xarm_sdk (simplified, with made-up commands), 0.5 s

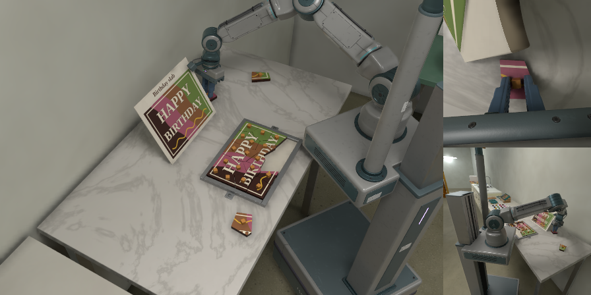R 563 385 30, -5 13 -99, 94 34 -1, 19. Base. Camera -635 915 1124, 61 -30 -73, -44 -90 0
arm.set_servo_cartesian([562.5, 384.7, 29.9, -179.7, -8.0, 109.7])
arm.set_gripper_position(149)
base.move(0.0, 0.0, 0.0)

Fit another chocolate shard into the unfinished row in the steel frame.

arm.set_servo_cartesian([562.6, 384.9, 39.7, -179.7, -8.0, 110.8])
arm.set_gripper_position(87)
